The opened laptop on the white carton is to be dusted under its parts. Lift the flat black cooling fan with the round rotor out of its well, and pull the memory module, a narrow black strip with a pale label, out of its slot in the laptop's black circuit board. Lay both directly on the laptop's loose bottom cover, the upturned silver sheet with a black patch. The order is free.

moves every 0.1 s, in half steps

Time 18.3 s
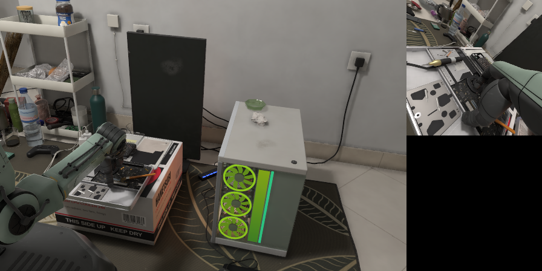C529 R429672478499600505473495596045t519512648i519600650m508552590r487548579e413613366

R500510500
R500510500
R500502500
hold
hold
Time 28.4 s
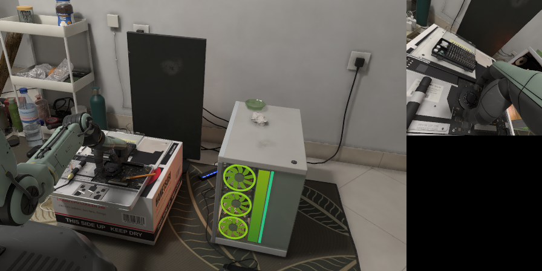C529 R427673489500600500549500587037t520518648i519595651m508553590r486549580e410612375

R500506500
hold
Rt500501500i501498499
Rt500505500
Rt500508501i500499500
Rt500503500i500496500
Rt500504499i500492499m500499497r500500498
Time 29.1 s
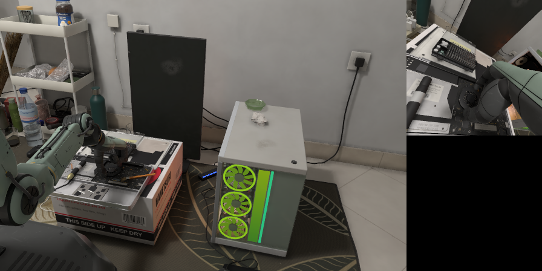C529 R427673489500600500549500587035t519520649i519594650m508553590r486549580e410612375

Rt500505499i501491499m500499496r500500496
hold
Ri501493500m500500497r500500497
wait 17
R500504498
hold
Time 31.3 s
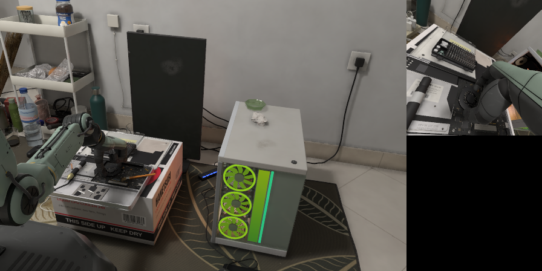C529 R427673489500600500549500587033t519520649i519592650m508552584r486549575e410612375

hold
R500504500
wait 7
Rt500503500i500497500
Rt501500500i500499500
Rt500499500i500501500
Rt500499500
Rt500499500i500501500
Rt500498500i500501500
Rt500497500i500502500
R500502500t500497500i500502500
hold
Rt500499500
Rt500501500m500500501r500500501
R500504500t500501500m500500503r500500503
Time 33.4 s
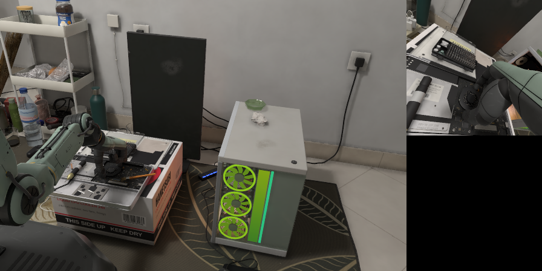C529 R427673489500600500549500587040t519516649i519597650m508552584r486549575e410612375

Rm500500504r500500504
R500504500
R500504500t500499500
R500506500
Ri501499500
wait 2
Rt500504500i500496500m500500501r500500501
Rt500505500i500495500
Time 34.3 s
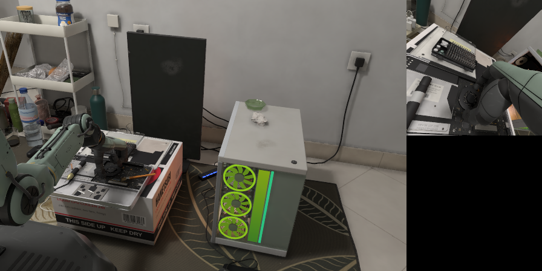C529 R427673489500600500550500587038t519517649i519595650m508552589r486549579e410612375

hold
Rt500503500
Rt501506499i501494499m500500498r500500498
Ri501493499m500500497r500500497
Rt501506500m500500497r500500496
Rt500506500i501493500m500500497
hold
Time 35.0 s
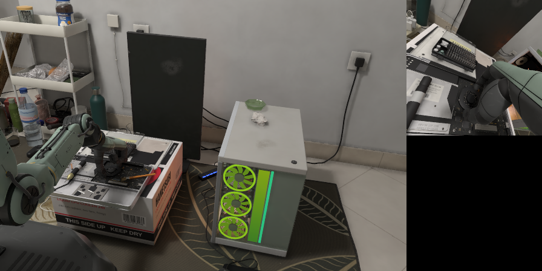C529 R427673489500600500549500587035t519519649i519594650m508552585r486549575e410612375

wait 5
R500504500
R500502500
R500498500
R500494498
R500492498t500507499i500493499m500500499r500501499
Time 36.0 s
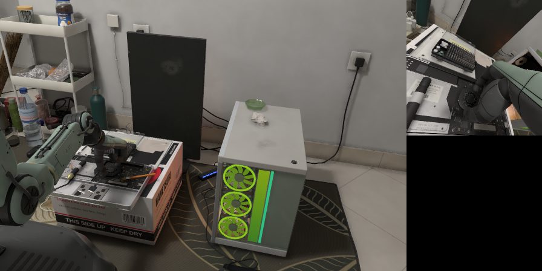C529 R427672489500600500550500587028t520523648i520589650m508552584r486549575e410612375

R500490500t500506499i500494499
R500488502t500506499i500494499r500500499
R500488502t501506500i501494500m500500499r500500499
R500494500t500497501i500504501m500500503r500499505
Ri499506501m500500503
